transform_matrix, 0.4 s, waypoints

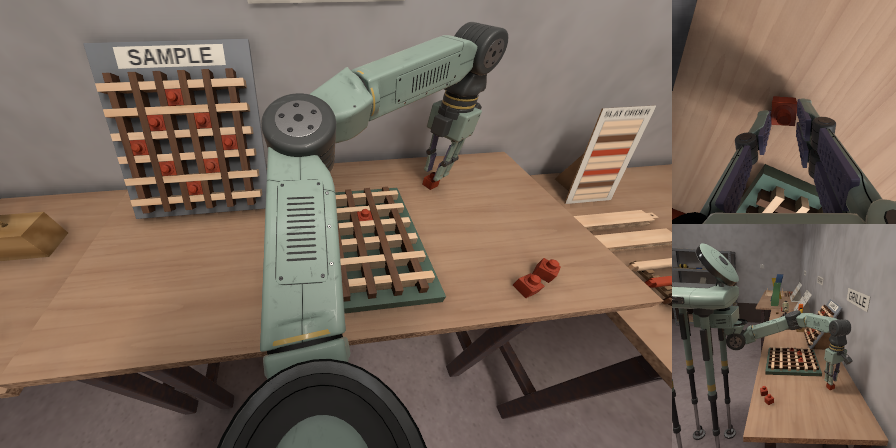R 727 -318 55, 0 0 -100, -87 -50 0, 27. Base. Head -7 47. Camera 235 -10 415, 68 -8 -73, -12 -99 0
matrix: 0.496 -0.869 0.002 0.727 -0.869 -0.496 0.000 -0.318 0.001 -0.002 -1.000 0.055; gripper: 0.027
base: 0.000 0.000 0.000
head: -0.123 0.819

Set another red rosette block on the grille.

matrix: 0.495 -0.869 0.002 0.727 -0.869 -0.495 0.000 -0.318 0.001 -0.002 -1.000 0.047
head: -0.125 0.819
